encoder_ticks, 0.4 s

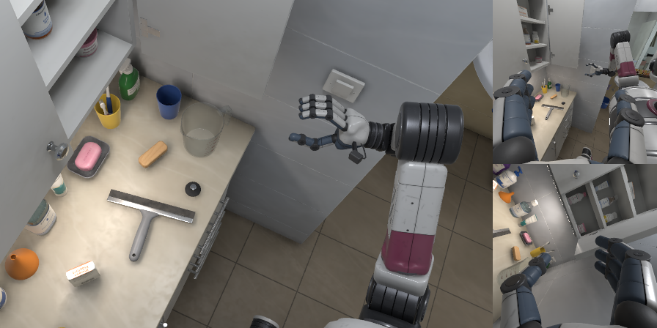R joints 157 29 -74 127 93 -105 -142, 357 -516 444, 96 29 1, 8 -30 95, 71, tips 0 -49 145, 23 40 147, 0 40 147, -23 40 147. L joints 159 89 75 140 -30 -36 79, 277 139 649, 32 -95 -7, -95 -32 0, 126, tips 0 76 145, 23 -74 147, 0 -74 147, -23 -74 147. Torso joints 333. Camera 377 73 1423, 5 -41 -91, -91 -40 13
3838,2372,1205,3489,3109,854,435,71,0,-49,145,23,40,147,0,40,147,-23,40,147,3852,3065,2903,3639,1703,1644,2945,126,0,76,145,23,-74,147,0,-74,147,-23,-74,147,333

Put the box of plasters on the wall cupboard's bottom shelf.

3820,2580,1254,3447,2893,837,276,60,0,-41,145,23,37,147,0,37,147,-23,37,147,3853,3063,2903,3638,1704,1643,2946,126,0,76,145,23,-74,147,0,-74,147,-23,-74,147,332
